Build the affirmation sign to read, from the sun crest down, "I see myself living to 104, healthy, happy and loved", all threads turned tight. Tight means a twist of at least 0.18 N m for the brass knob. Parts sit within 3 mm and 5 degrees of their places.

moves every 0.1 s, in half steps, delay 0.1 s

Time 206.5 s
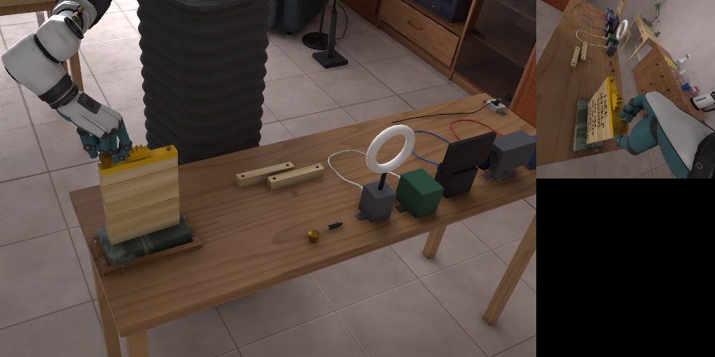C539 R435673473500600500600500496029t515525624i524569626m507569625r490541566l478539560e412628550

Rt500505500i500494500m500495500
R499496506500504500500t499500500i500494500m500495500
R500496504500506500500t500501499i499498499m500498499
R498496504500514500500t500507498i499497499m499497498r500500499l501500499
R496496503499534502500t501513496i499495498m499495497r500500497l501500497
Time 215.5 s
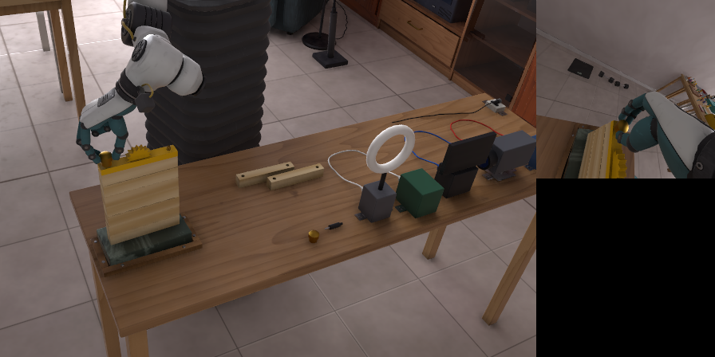C539 R436673473501600500400501490019t516530624i524564626m506564625r490543555l478542551e443643554

R497494505499548502500t501514496i499491497m500493497
R499494506500524500500
hold
hold
R497496505498498499500t501512497i498492498
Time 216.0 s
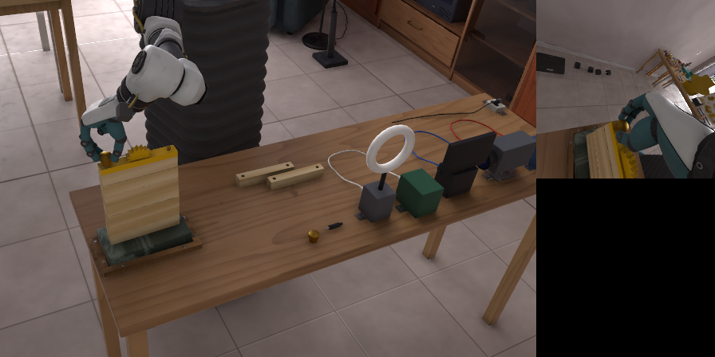C539 R436673472500600500402500519018t516531624i525564625m506564625r490543555l478542551e452632548

R497496505498496499500t500506499i499496499m500497499
R497494505500492500500t500499500i500501500m500501500
R497496505500484500500t500497500i500503500m500503500
R497496505500464500500t500496500i500504500m500504500
R495496504500442500500t500496500i500503500m500504500
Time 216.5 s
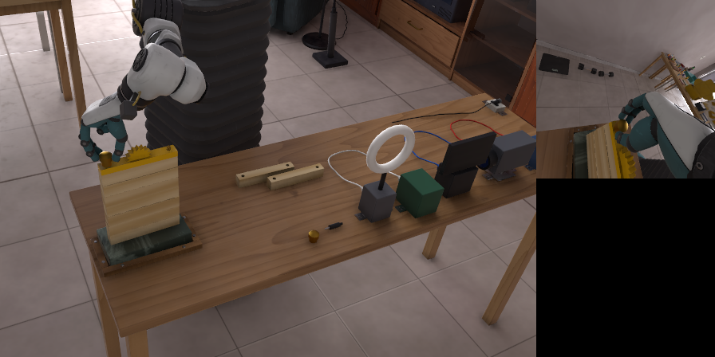C539 R436673473500600500401500511023t516528625i525567626m506566625r490543555l478542551e451634549

R496498503500424500500t500497500m500501500
R496498503498410499500t499498500i499501500r500499502l500499501
R496498503498398499500r500498506l501498505
R498496504500388500500r500498505l500498504
R499494502500384500500m500501500r500498507l501498506
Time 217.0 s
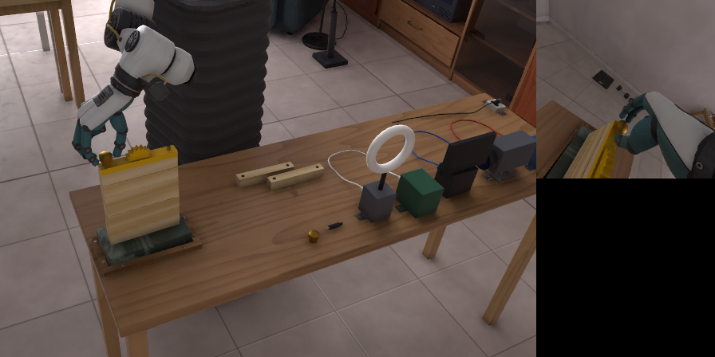C539 R435673473500600500425500434029t515525625i524569626m506568625r490541560l478540554e426651561

R501494503500382500500
R501496503501382498500r500499504l501499504
R503496504501384498500
R503494504501388498500
R504494502499400497500r500500501
